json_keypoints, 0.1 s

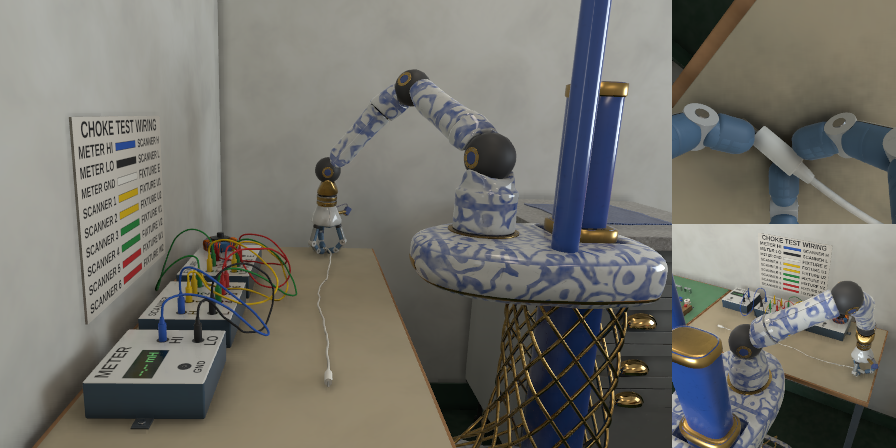R 419 -343 802, 1 -8 -100, -23 97 -8, 20, tips 0 -27 131, 13 7 133, -11 6 133. Base. Camera 443 1138 1210, -4 -98 -21, -100 3 3
{"arm": {"points": [417.8, -333.3, 921.7, 423.7, -362.9, 803.8, 414.3, -323.9, 800.4], "thumb": [0.0, -27.0, 131.2], "index": [12.7, 6.9, 133.4], "middle": [-11.2, 6.4, 133.3]}, "base": [0.0, 0.0, 0.000]}

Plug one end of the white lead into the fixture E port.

{"arm": {"points": [417.6, -333.5, 919.4, 422.9, -361.3, 801.3, 414.2, -324.9, 798.3], "thumb": [0.0, -25.0, 132.2], "index": [11.7, 6.9, 132.4], "middle": [-10.2, 5.5, 132.3]}, "base": [0.0, -0.2, 0.000]}
